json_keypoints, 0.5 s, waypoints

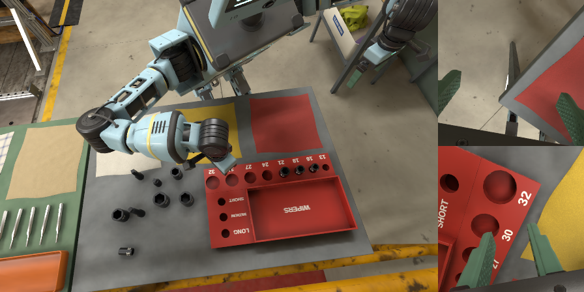R 439 -317 103, 0 1 -100, -99 -16 0, 38. L 477 222 202, 0 0 -100, 0 -100 0, 110. Base. Camera 655 -416 775, -37 18 -91, 55 84 -6
{"right": {"points": [439.2, -318.6, 223.4, 467.8, -312.4, 103.5, 410.9, -321.9, 103.4]}, "left": {"points": [477.4, 222.6, 321.7, 477.4, 157.5, 201.8, 477.3, 287.5, 201.6]}, "base": [0.0, 0.0, 0.000]}

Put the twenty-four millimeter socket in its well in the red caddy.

{"right": {"points": [352.8, -453.8, 207.8, 381.2, -450.5, 87.7, 323.7, -454.8, 87.9]}, "base": [-0.1, 0.0, 0.000]}
